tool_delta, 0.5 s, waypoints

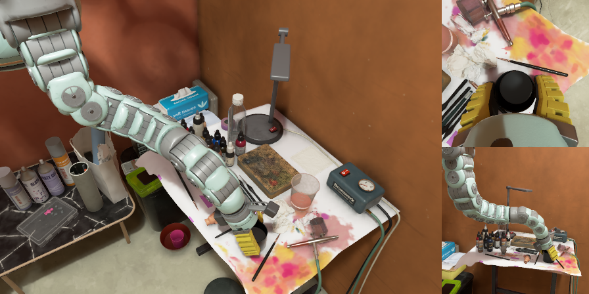R 82 685 411, 44 89 -7, -17 0 -99, 57. Camera 1406, 0 69 72, 100 0 0

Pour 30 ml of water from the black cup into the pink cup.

R500500500500500500489
